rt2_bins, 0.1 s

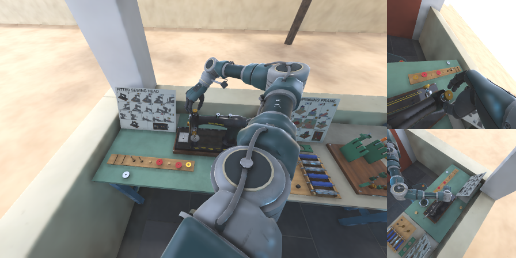R 384 -525 302, 3 5 -100, 41 91 6, 35, tips 15 21 124, 24 71 125, 7 71 125, -10 40 66, -21 39 60. Base. Head -57 50. Camera 94 -72 792, 35 -53 -77, -84 -55 0

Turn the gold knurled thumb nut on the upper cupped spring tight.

0 128 128 128 128 128 131 162 128 128 128 128 128 128 128 128 128 128 128 128 128 128 128 128 128 128 128 128
